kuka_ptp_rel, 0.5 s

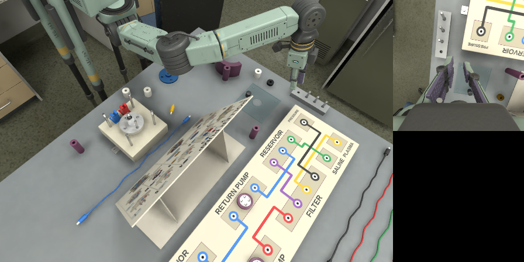R joints 14 110 -83 67 -84 93 -136, 845 229 125, 24 5 -97, 18 -98 -1, 22. Torso joints 601. Base. Camera 938 -418 783, -29 37 -88, 75 66 3

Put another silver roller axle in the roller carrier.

PTP_REL {A1 -13.27, A2 -2.37, A3 -3.87, A4 -18.04, A5 -3.31, A6 -2.51, A7 -8.28}
